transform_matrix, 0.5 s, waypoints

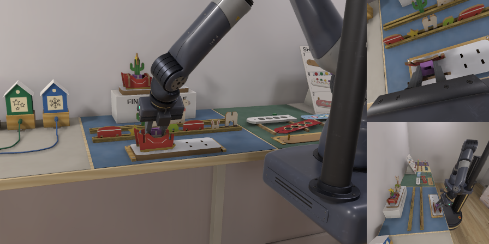R 376 383 66, 58 0 -81, 0 -100 0, 29. Base. Camera -540 629 371, 90 -32 -28, -33 -94 3
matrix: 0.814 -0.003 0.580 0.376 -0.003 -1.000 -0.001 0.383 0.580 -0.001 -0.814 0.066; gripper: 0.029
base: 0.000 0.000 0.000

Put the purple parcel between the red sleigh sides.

matrix: 0.813 -0.003 0.582 0.377 -0.002 -1.000 -0.003 0.383 0.582 0.002 -0.813 0.052; gripper: 0.000
